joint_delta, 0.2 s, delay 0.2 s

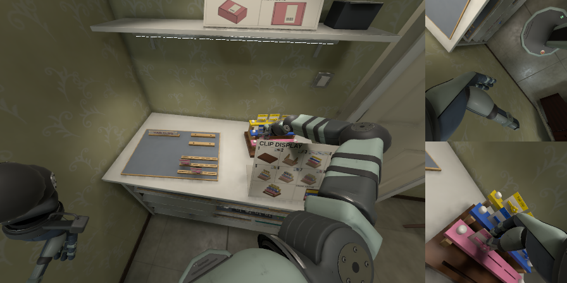R joints 123 70 26 82 27 14 -52, 523 -568 128, 7 -9 -99, 88 -47 10, 0, tips 13 33 105, 20 43 106, 6 44 105, -8 36 46. L joints 162 23 41 133 70 -51 -32, 265 248 337, -71 44 -55, -62 0 79, 81, tips 13 10 103, 18 -89 104, 3 -90 105, -11 -90 102. Torso joints 824. Base. Head -26 47. Camera 126 -36 717, 61 -30 -73, -43 -90 0

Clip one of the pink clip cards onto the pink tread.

R497519500496473486493500t502509497i498494498m499497498r500500500 L499499500499500500500500 B500500500
